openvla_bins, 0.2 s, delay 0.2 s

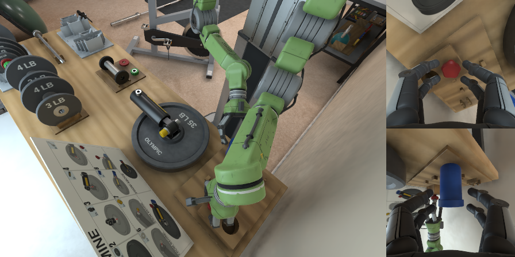R 154 45 664, -4 100 -4, 100 5 6, 66, tips 18 -41 147, 18 41 147, -18 42 147, -18 -42 147. L 65 224 540, -7 53 85, -16 -84 51, 43, tips 18 30 146, 18 -29 147, -18 -29 147, -18 29 147. Base. Camera 653, 7 -53 -84

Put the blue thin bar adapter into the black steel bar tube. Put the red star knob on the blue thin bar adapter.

128 130 128 128 128 128 102 128 131 128 128 125 128 128 125 128 128 131 128 128 128 129 128 128 128 55 128 125 128 128 131 128 128 131 128 128 125 128 128 128 128
